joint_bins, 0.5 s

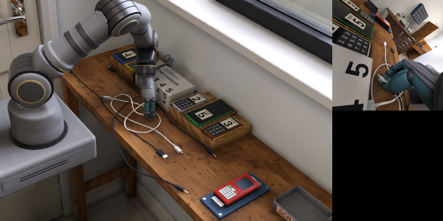R joints 24 49 44 105 126 -83 -8, 405 -9 817, 0 0 -100, -55 -83 0, 7, tips 13 30 104, 18 50 105, 3 50 105. Torso joints 530. Base. Camera -267 -941 1689, 50 63 -60, 81 -59 5

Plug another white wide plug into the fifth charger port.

128 127 128 128 128 128 128 30 128 127 128 128 128 128 128 128 128 128 128 128 128
